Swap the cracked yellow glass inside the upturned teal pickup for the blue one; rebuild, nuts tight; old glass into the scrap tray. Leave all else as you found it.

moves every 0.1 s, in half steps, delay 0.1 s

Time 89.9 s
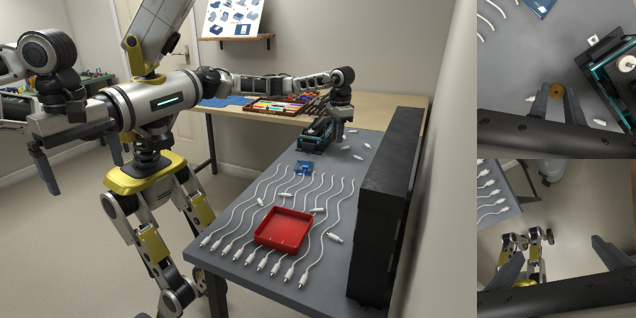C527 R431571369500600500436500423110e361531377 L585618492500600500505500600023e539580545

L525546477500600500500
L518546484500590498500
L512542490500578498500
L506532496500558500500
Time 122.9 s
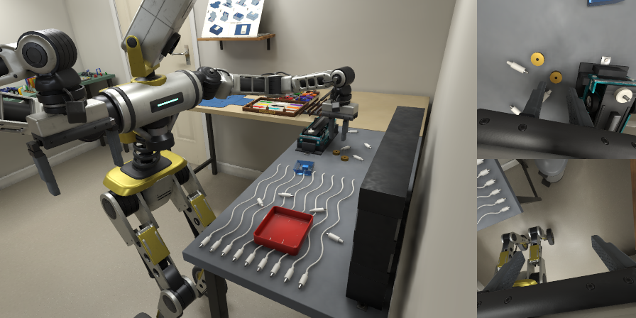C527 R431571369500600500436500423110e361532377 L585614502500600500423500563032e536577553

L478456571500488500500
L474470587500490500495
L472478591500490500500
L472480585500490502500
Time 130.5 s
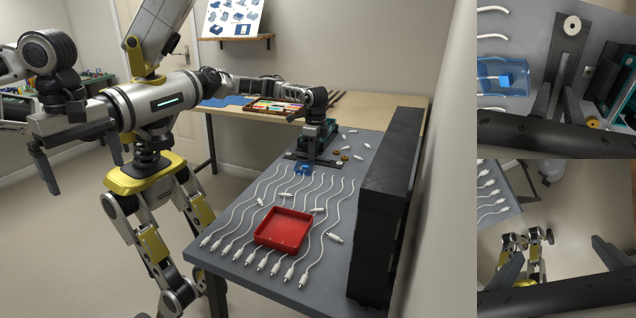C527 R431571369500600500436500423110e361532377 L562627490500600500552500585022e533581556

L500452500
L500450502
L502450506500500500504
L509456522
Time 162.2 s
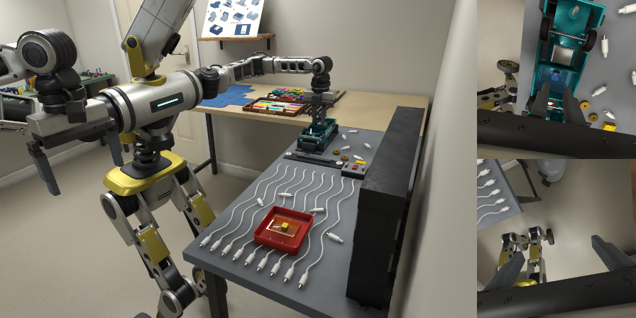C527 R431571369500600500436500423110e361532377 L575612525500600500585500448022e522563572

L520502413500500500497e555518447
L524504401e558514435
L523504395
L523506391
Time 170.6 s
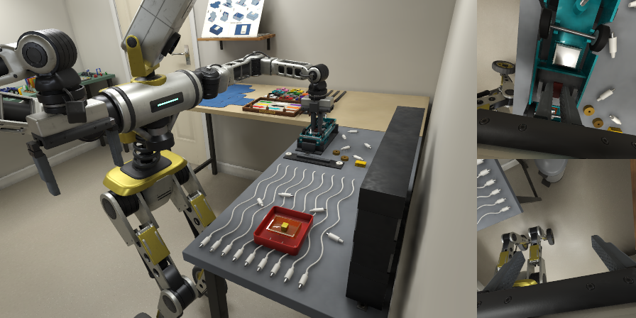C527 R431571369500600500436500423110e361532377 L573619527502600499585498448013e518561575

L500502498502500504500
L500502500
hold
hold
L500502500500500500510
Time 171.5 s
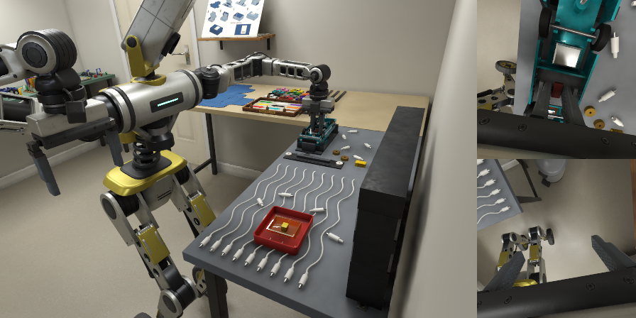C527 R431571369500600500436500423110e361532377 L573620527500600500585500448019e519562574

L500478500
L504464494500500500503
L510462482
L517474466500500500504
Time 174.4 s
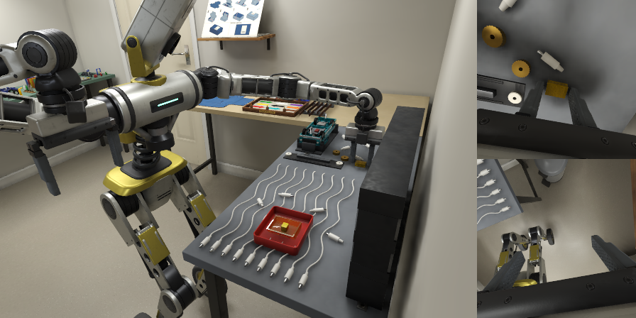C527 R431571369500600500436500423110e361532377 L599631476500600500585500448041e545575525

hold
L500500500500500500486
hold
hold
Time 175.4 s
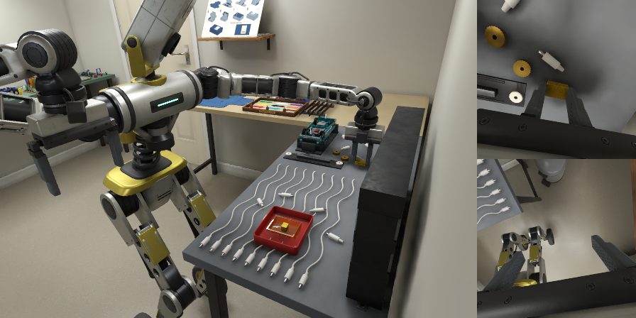C527 R431571369500600500436500423110e361532377 L598627477501600500586500449032e545573526

L475448549500458502500
L468454569500440502500
L460462583500426500500
L454468591500420500500
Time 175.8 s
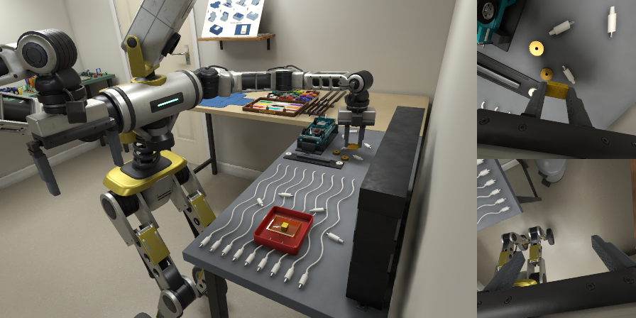C527 R431571369500600500436500423110e361532377 L592617490500600500599500489032e542570542

L454470593500418500500
L454472593500418502500
L454476591500418502500
L456482589500420502500
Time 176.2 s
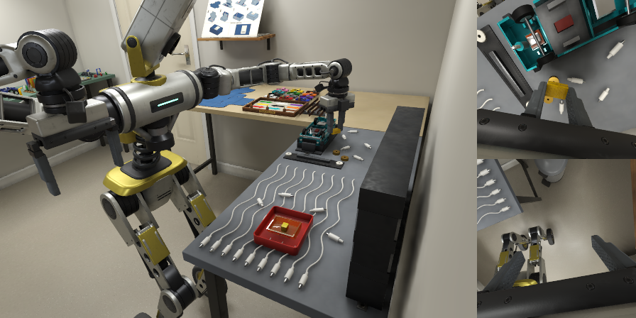C527 R431571369500600500436500423110e361532377 L582611510500600500588500548032e531566561

L458490583500424500500
L466506569500438500500
L475522553500454502500
L487530528500474502500
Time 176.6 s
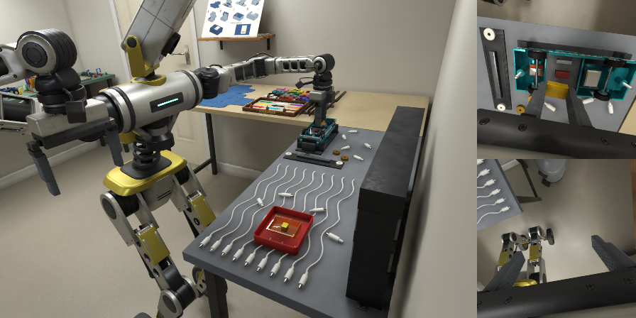C527 R431571369500600500436500423110e361532377 L574612526500600500556500583032e520562573

L496528510500490500500
L498518502
hold
L500500500
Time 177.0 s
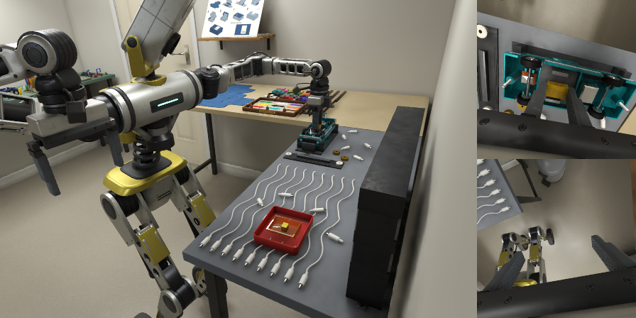C527 R431571369500600500436500423110e361532377 L573616527500600500552500585032e519562574

hold
L502500498502500500500
L502500498508500504500
L502500496516500508500
L502502494520500511500
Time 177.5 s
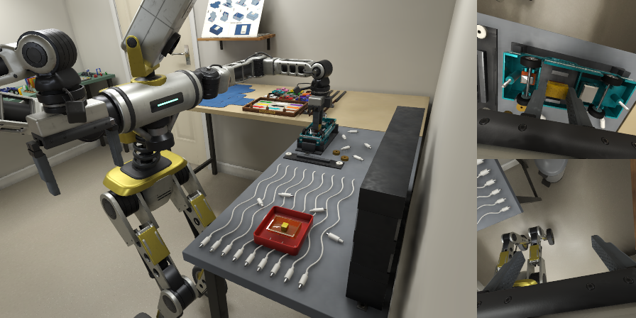C527 R431571369500600500436500423110e361532377 L574616527497600506552496585032e522563572

L502504496514500508500
L500506498
L498504504
L498502508
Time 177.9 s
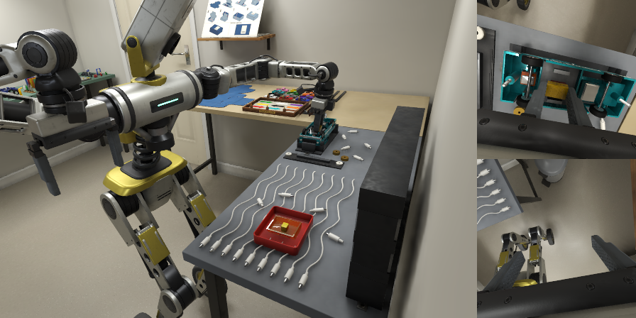C527 R431571369500600500437500423110e361532377 L574616526494599512553493585032e525564569

L498502508
L498502504498500500500
L500504500494500496500
L500504500488500492500
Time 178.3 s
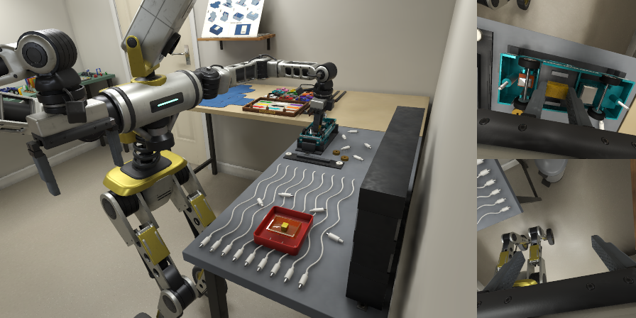C527 R431571369500600500436500423110e361532377 L573617527495599510553494585032e523564571

L500504498484500492500
L500504498486500492500
L500504498490500494500
hold
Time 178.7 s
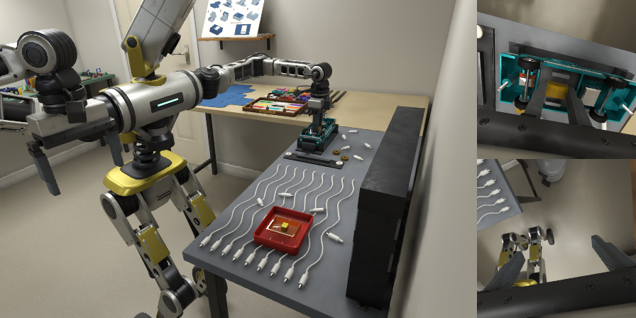C527 R431571369500600500436500423110e361532377 L573618527500600500552499585032e519562574

hold
L500500500500500500510
hold
hold
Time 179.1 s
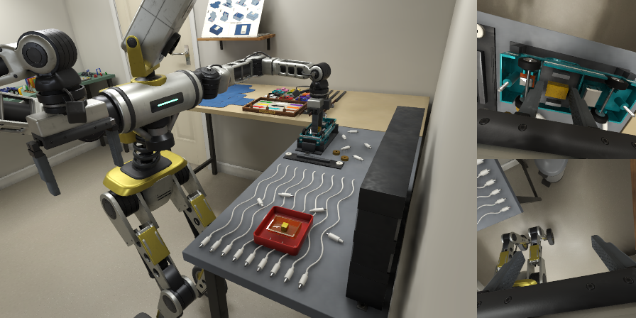C527 R431571369500600500436500423110e361532377 L573618527501600500552500585042e519562575

L500488500
L500470500
L500452488
L497444470500500500503
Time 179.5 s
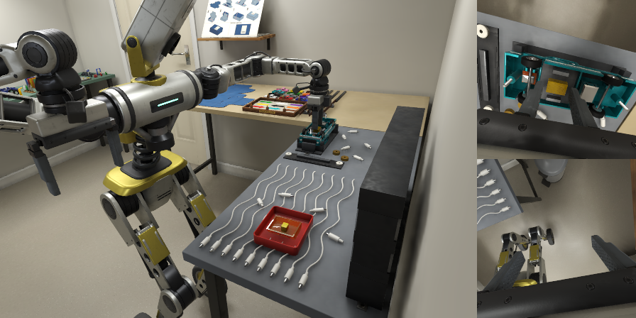C527 R431571369500600500436500423110e361532377 L573612526501600500552500585042e519562574

L495456442
L492480420500500502504
L490496406
L489502396e553514441
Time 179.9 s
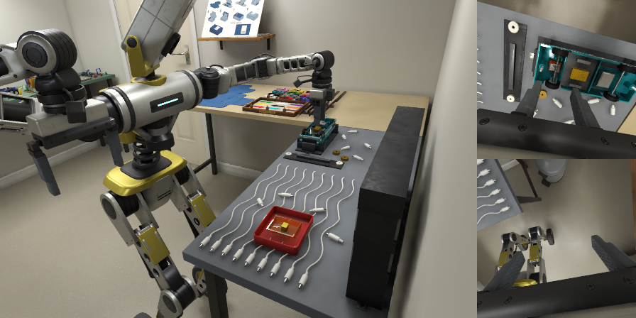C527 R431571369500600500436500423110e361532377 L572606510500600500552500585047e528565566

L489502394e552510433
L490504400
L492504420
L495502442500500500503
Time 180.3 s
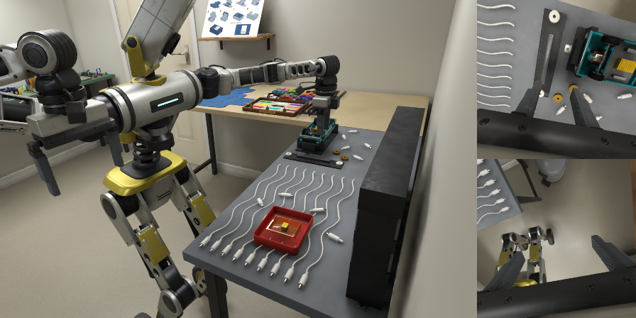C527 R431571369500600500436500423110e361532377 L570607489500600500552500585047e537567552

L495500468
hold
hold
hold
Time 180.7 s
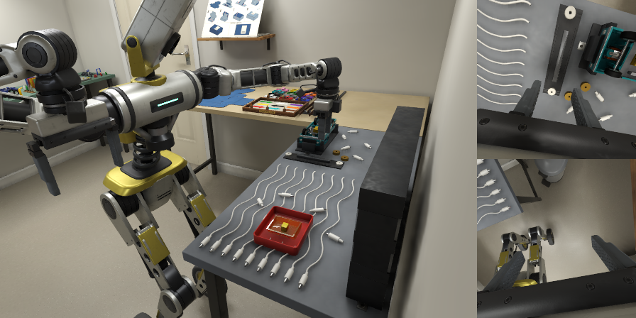C527 R431571369500600500437500423110e361532377 L569607485500600500552500585050e539568549

hold
L490514506500500500489
L478532513500500500474
L470556519
L469572521
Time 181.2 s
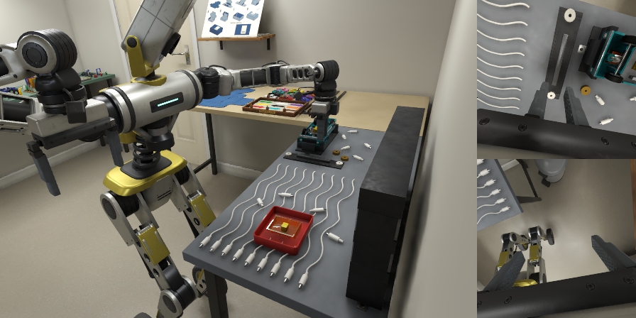C527 R431571369500600500436500423110e361532377 L566612487500600500552500585024e537569553

L478574515
L490566506
L496550502
L498534502500500500497
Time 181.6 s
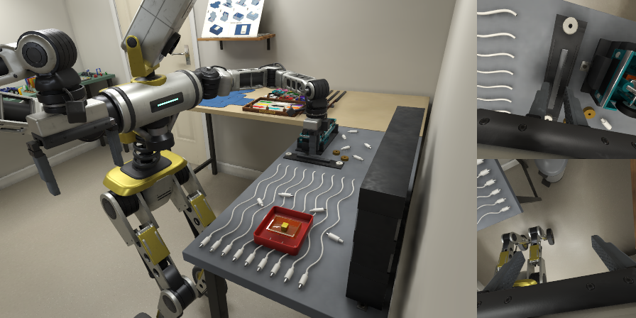C527 R431571369500600500436500423110e361532377 L562627490500600500552500585024e535571556

L500518500
L502510500
L500506500
hold
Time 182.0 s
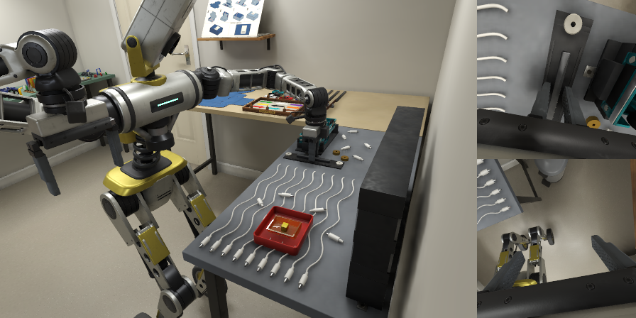C527 R431571369500600500436500423110e361532377 L562631490500600500552500585021e534572556

hold
L500500500500500500496
hold
hold
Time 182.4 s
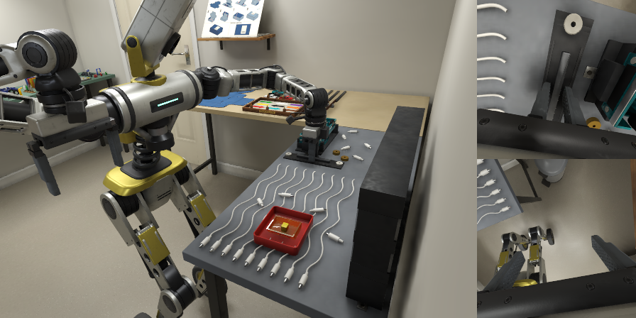C527 R431571369500600500436500423110e361532377 L562631490500600500552500585017e534572556

hold
L500500500500500500496
hold
L500500500500500500496
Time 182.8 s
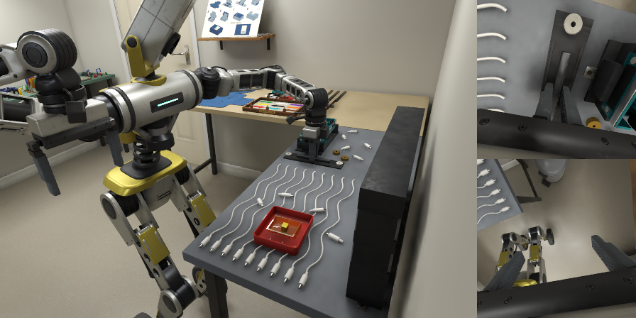C527 R431571369500600500436500423110e361532377 L562631490500600500552500585013e534572556

hold
L500500500500500500494
L500500500500500500494
L500500500500500500494
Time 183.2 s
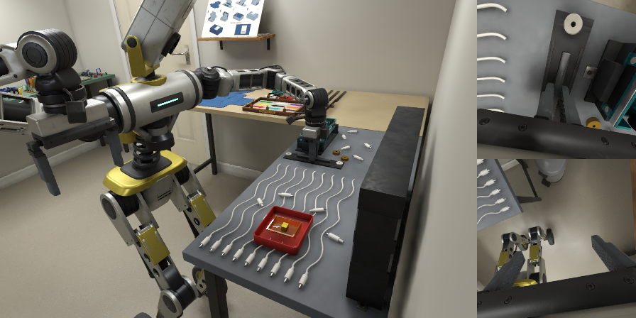C527 R431571369500600500436500423110e361532377 L562631490500600500552500585011e534572556

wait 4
L500492500
L500484500
L500468500
L500454500500498500500
L502440506500492500500
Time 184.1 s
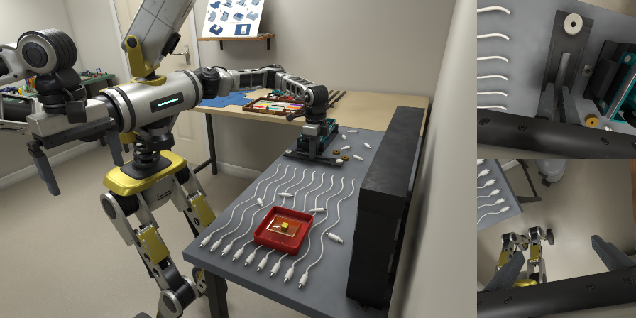C527 R431571369500600500436500423110e361532377 L562626490500600500552500585011e535571557

L504434512500486500500
L506444520500480500500
L509460524500474500500
L511472526500472500500
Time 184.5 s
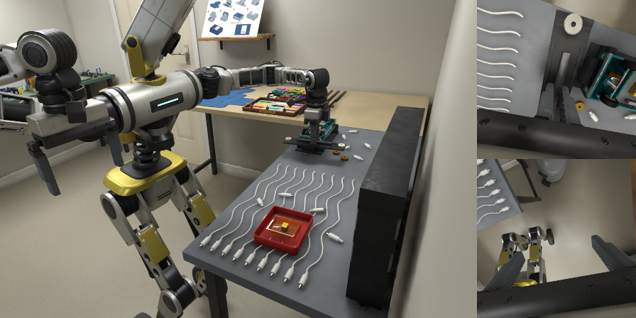C527 R431571369500600500436500423110e361532377 L563614493500600500542500591011e533568559

L509478526500472500500
L509482526500472500500
L509486528500470500500
L509488526500470500500
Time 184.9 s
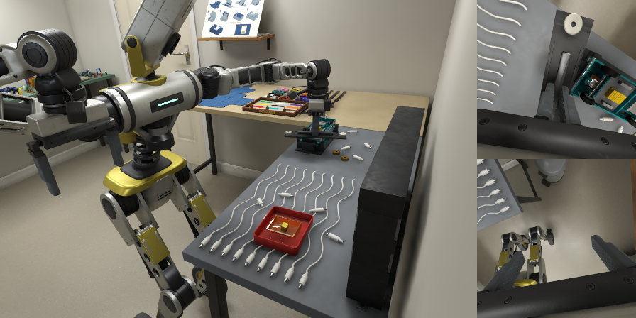C527 R431571369500600500436500423110e361532377 L565609499500600500521500598011e531566562

L509490526500472500500
L509490526500472500500
L509492526500472500500
L511494526500472500500
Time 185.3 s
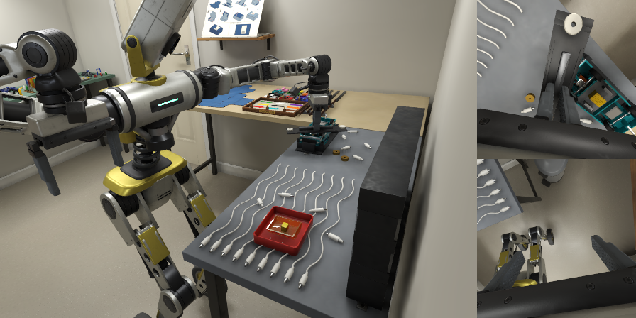C527 R431571369500600500436500423110e361532377 L567607504500600500499500600011e529565565

L509496526502472500500
L509496528502472500500
L509496526500472500500
L509496526500472500500
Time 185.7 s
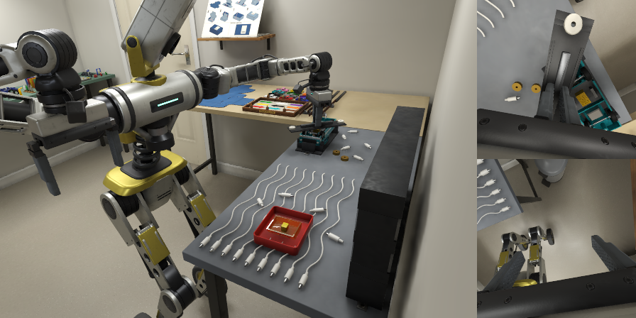C527 R431571369500600500436500423110e361532377 L569606510500600500478500598011e526564567

L509498526500472500500
L509498526500470500500
L509498526500470500500
L509496526500472500500
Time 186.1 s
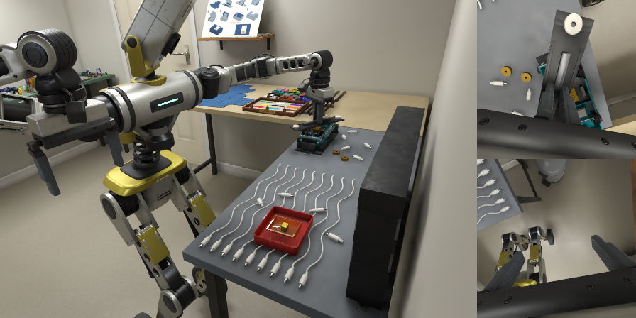C527 R431571369500600500436500423110e361532377 L571605516500600500457500590011e524563570

L509496526500472500500
L509498528500472500500
L509498526500472500500
L511498526500472500500
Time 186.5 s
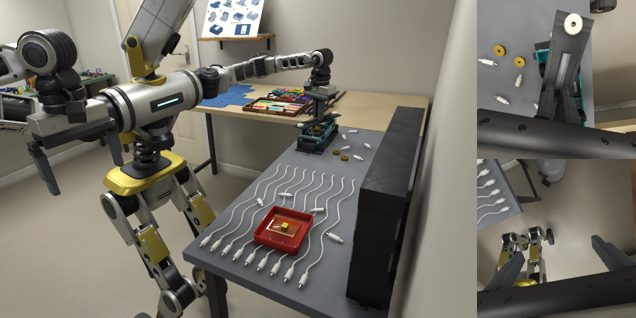C527 R431571369500600500436500423110e361532377 L573605522500600500439500579011e522562572

L511496526500472498500
L509496526500472498500
L509498526500472500500
L507502524500474500500
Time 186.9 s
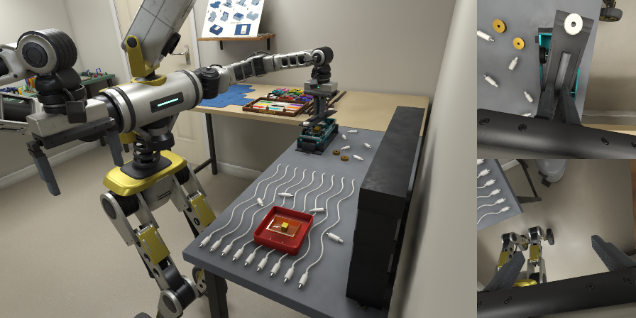C527 R431571369500600500436500423110e361532377 L575604527501600500423500564011e520561573

L506508520500478500500
L504514514500486500500
L502516506500492500500
L500512502
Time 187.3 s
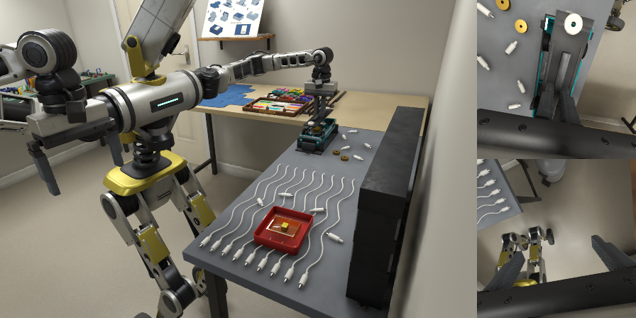C527 R431571369500600500436500423110e361532377 L576606531500600500415501553011e519561575

hold
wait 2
L500500500
L500502500
L500506500
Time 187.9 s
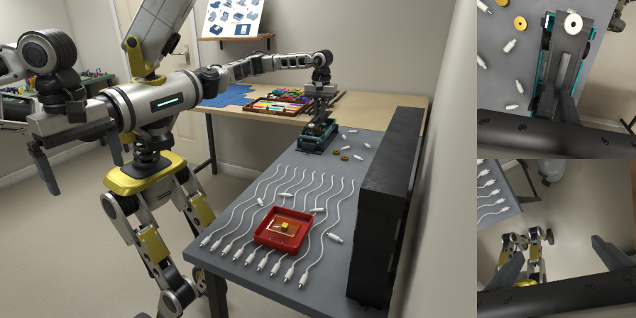C527 R431571369500600500436500423110e361532377 L576608531501600500415500552011e519561575

L500510500
L500510500
L500510500
L500510500
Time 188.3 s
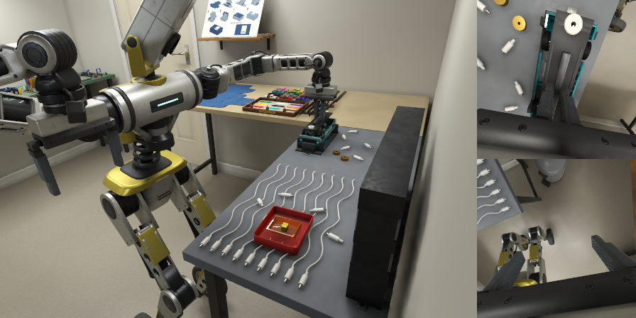C527 R431571369500600500436500423110e361532377 L576610531500600500415500552011e518561575

L500510500
L500510500
L500510500
L500510500
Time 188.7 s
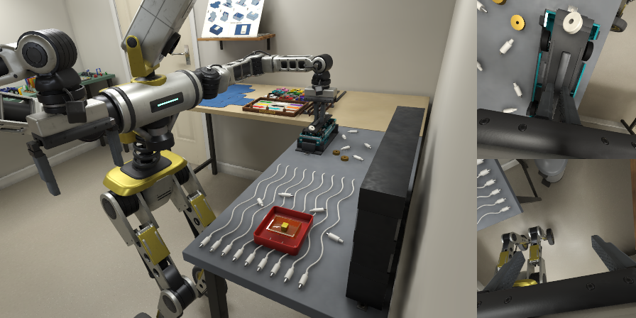C527 R431571369500600500436500423110e361532377 L576612531500600500415500552011e518561575

L500510500
L500508500
hold
hold
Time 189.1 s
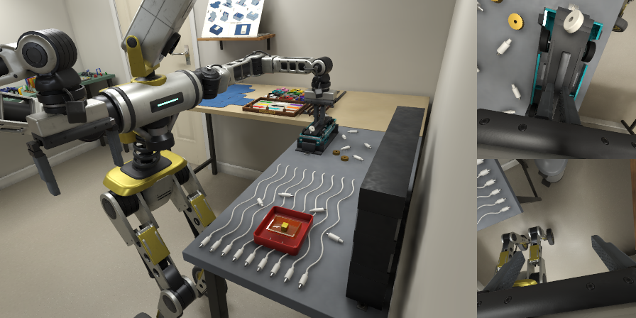C527 R431571369500600500436500423110e361532377 L576614531500600500415500552011e518561575

L500500500500500500511
hold
hold
hold
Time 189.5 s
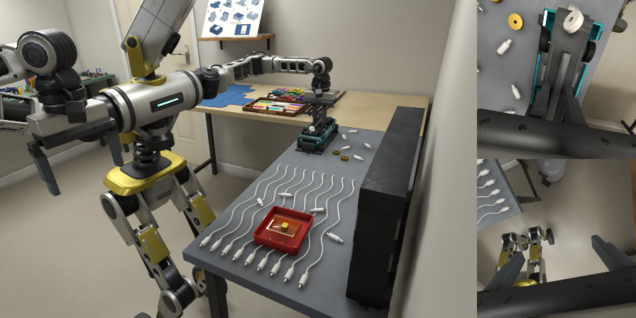C527 R431571369500600500436500423110e361532377 L576614531500600500415500552022e518561575

L500498500
L500484500
L502468496500498500506
L507460478500486500500
L513464458500472500509
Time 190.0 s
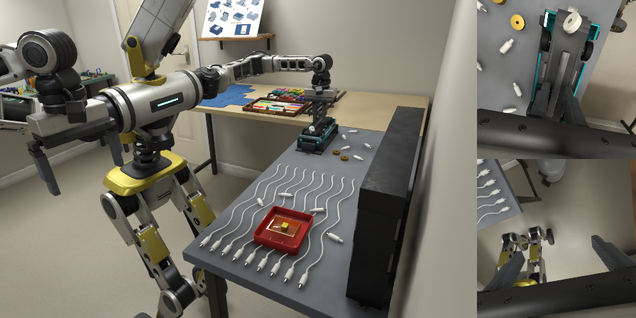C527 R431571369500600500437500423110e361532377 L576609530500600500414500551028e520561574

L519488442500460500500
L522510429502452500506
L524520419500446502500e551518445
L526518413500444500500e550512439
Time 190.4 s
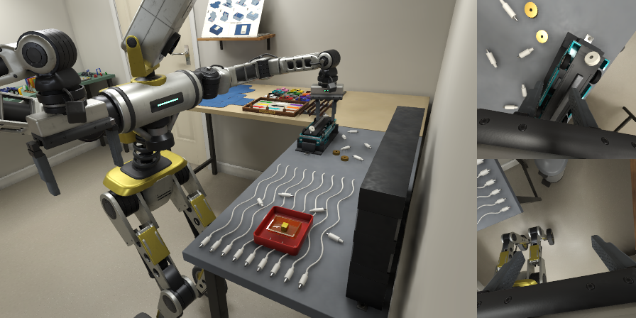C527 R431571369500600500437500423110e361532377 L580608517500600500402500522043e530566564

L524518423500450500500
L520524439500458500500
L511538464500474500500
L506548484500488498500
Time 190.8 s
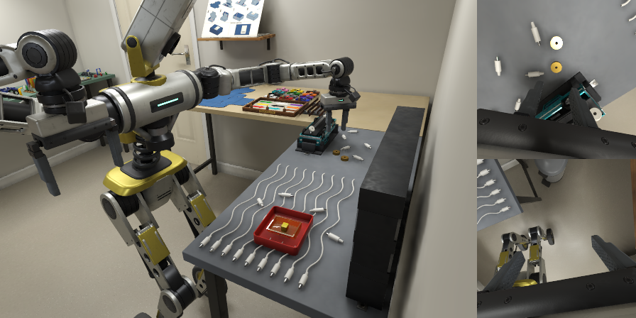C527 R431571369500600500436500423110e361532377 L585613502500600500401500487043e537568553

L502546496
L500536498
L498520500
hold
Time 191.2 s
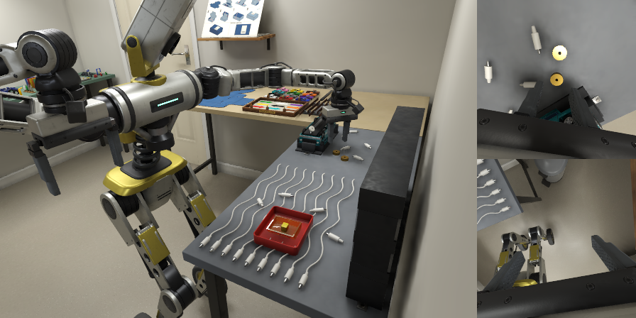C527 R431571369500600500436500423110e361532377 L585621500500600500401500484043e536570553

hold
hold
L502520500500500500493
L502540500
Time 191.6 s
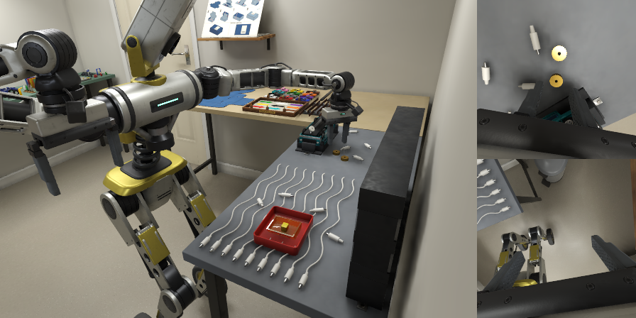C527 R431571369500600500436500423110e361532377 L585622501500600500401500484043e536571553

L500544500
L500534500
L500522500
L500514500
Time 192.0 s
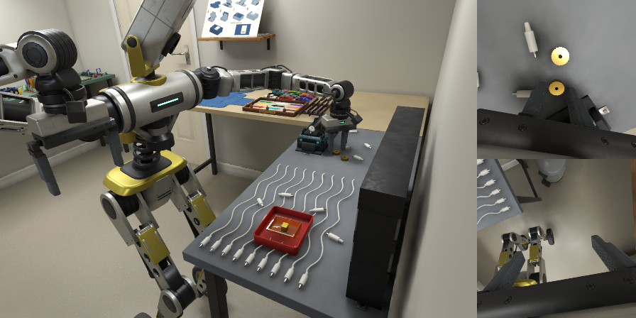C527 R431571369500600500436500423110e361532377 L586630501500600500401500484036e536572553

L500506500
L500502500
L500500500500500500484
hold
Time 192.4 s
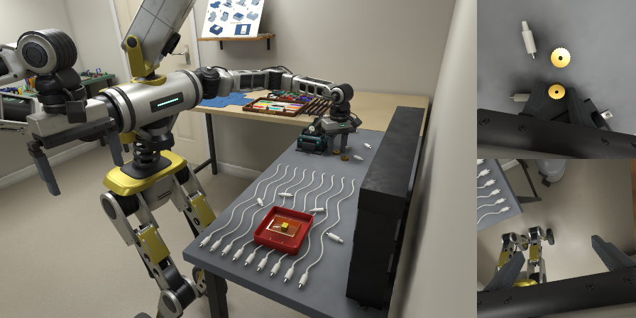C527 R431571369500600500436500423110e361532377 L585632501500600500401500484031e536573553

hold
hold
L500500500500500500495
hold
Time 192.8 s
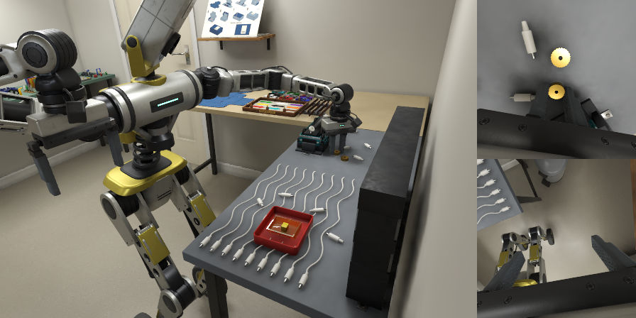C527 R431571369500600500436500423110e361532377 L585632501500600500401500484023e536573553

hold
L500480500500494500500
L500460500500488500500
L500440504500480500500
